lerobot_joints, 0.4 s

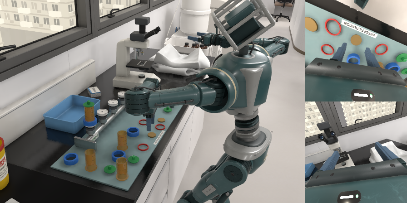R joints 70 103 -69 127 2 -24 -88, 492 -427 1195, 100 1 -1, 1 -100 1, 110. L joints 96 63 -109 131 -96 78 -89, 337 230 920, 0 -1 -100, -39 92 -1, 57. Torso joints 404. Base. Camera -373 1225 1662, 51 -73 -45, -81 -59 3
{"right_j1.pos": 70.2, "right_j2.pos": 103.2, "right_j3.pos": -69.3, "right_j4.pos": 126.9, "right_j5.pos": 2.1, "right_j6.pos": -24.2, "right_j7.pos": -87.7, "right_grip.pos": 100, "left_j1.pos": 96.5, "left_j2.pos": 63.1, "left_j3.pos": -108.7, "left_j4.pos": 130.6, "left_j5.pos": -95.9, "left_j6.pos": 77.6, "left_j7.pos": -89.2, "left_grip.pos": 51, "t1.pos": 403.9, "forward.pos": 0.0, "left.pos": 0.0, "turn_left.pos": 0.0}

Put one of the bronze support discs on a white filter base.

{"right_j1.pos": 70.2, "right_j2.pos": 103.2, "right_j3.pos": -69.3, "right_j4.pos": 126.9, "right_j5.pos": 2.1, "right_j6.pos": -24.2, "right_j7.pos": -87.7, "right_grip.pos": 100, "left_j1.pos": 94.9, "left_j2.pos": 62.8, "left_j3.pos": -109.4, "left_j4.pos": 131.3, "left_j5.pos": -97.8, "left_j6.pos": 76.5, "left_j7.pos": -88.0, "left_grip.pos": 51, "t1.pos": 403.9, "forward.pos": 0.0, "left.pos": 0.0, "turn_left.pos": 0.0}
